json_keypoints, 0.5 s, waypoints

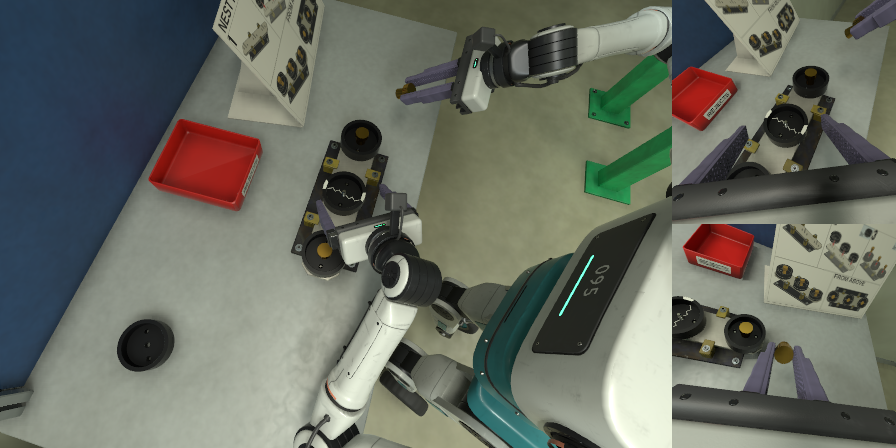R 530 -233 166, 68 13 -72, 39 -90 21, 29. L 477 19 122, 62 -42 -66, -56 -83 0, 119. Base. Camera 360 260 725, 17 -28 -94, -77 -63 5
{"right": {"points": [447.6, -248.4, 252.4, 520.2, -210.9, 161.2, 539.1, -254.8, 171.3]}, "left": {"points": [402.5, 69.6, 200.9, 438.5, -38.3, 121.5, 516.4, 76.8, 122.2]}, "base": [0.0, 0.0, 0.000]}

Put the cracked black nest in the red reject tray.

{"right": {"points": [447.3, -247.8, 252.3, 521.7, -214.8, 162.1, 536.8, -249.7, 170.1]}, "left": {"points": [415.3, 61.0, 176.9, 452.7, -44.8, 97.6, 527.8, 66.1, 98.2]}, "base": [-0.1, -0.1, 0.000]}
